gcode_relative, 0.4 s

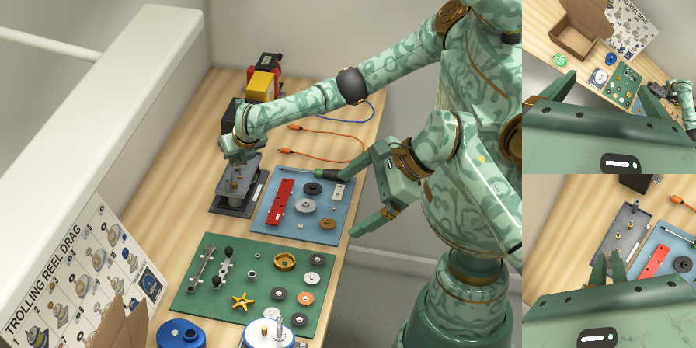R 550 -306 156, 17 -47 -86, -93 -35 1, 12. L 391 306 518, 66 -17 -73, -2 -98 21, 110. Base. Camera 636 1298 1396, -7 -77 -63, -99 10 -1

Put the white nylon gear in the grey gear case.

T1 G91 G1 X11.0 Y-9.1 Z-13.0 A0.0 B0.0 C-3.5 S0.4
